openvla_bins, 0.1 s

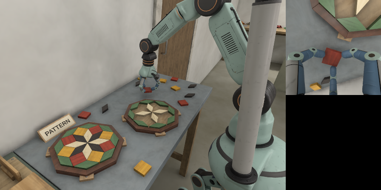R 22 -31 1028, -4 87 50, -100 -4 -1, 47, tips 0 -32 135, 27 16 133, -27 15 133. Base. Camera 525, 3 -87 -49

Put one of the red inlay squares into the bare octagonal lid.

128 137 109 128 120 124 57 128 128 128 128 128 128 128 128 128 128 128 128
